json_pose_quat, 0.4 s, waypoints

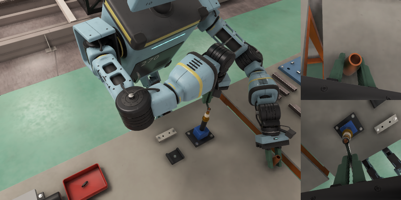R 403 -1 1023, 0 1 -100, -48 -88 -1, 8. L 713 115 845, 68 -33 -65, -44 -90 0, 25. Base. Camera 713 -511 1691, -50 39 -77, 60 80 2
{"right": {"position": [0.403, -0.001, 1.023], "rotation": [0.006, -0.969, 0.246, 0.003], "gripper": 0.008}, "left": {"position": [0.713, 0.115, 0.845], "rotation": [0.095, 0.887, -0.202, 0.405], "gripper": 0.025}, "base": [0.000, 0.000, 0.000]}

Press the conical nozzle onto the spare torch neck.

{"right": {"position": [0.416, -0.013, 1.054], "rotation": [0.006, -0.960, 0.279, 0.003], "gripper": 0.000}, "left": {"position": [0.704, 0.110, 0.880], "rotation": [0.097, 0.886, -0.206, 0.404], "gripper": 0.000}}
